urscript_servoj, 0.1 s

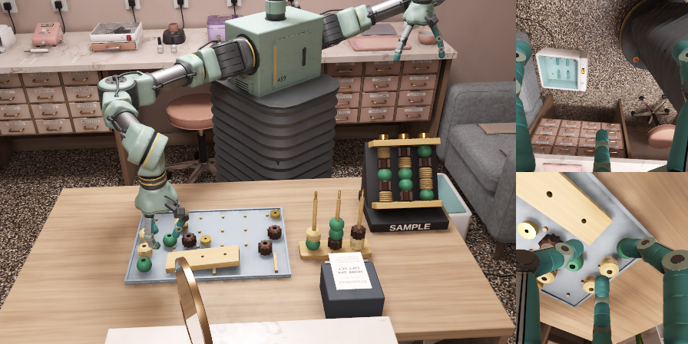R joints 115 87 -117 80 -122 108 -107, 364 -642 111, -1 0 -100, -42 -91 0, 45, tips 0 -30 146, 27 15 146, -27 16 147. L joints 120 58 -81 118 -115 145 -80, 351 285 340, 0 0 -100, 0 -100 0, 142, tips 0 82 147, 71 -41 147, -71 -41 147. Torso joints 323. Base. Camera 1208 -1007 859, -66 52 -54, 62 78 -2
servoj([2.0137, 1.5101, -2.0441, 1.4003, -2.1368, 1.8787, -1.8592]) # right
rq_move(173) # right
set_thumb([0.000, -0.030, 0.146]) # right
set_index([0.027, 0.015, 0.146]) # right
set_middle([-0.027, 0.016, 0.147]) # right
servoj([2.0977, 1.0107, -1.4162, 2.0597, -2.0146, 2.5263, -1.3957]) # left
rq_move(0) # left
set_thumb([0.000, 0.082, 0.147]) # left
set_index([0.071, -0.041, 0.147]) # left
set_middle([-0.071, -0.041, 0.147]) # left
set_torso([0.323])
set_base([0.000, 0.000, 0.0000])

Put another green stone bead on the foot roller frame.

servoj([1.9719, 1.5533, -2.0499, 1.3023, -2.1077, 1.8052, -2.0174]) # right
rq_move(174) # right
set_middle([-0.026, 0.015, 0.147]) # right
set_base([0.000, 0.000, 0.0003])
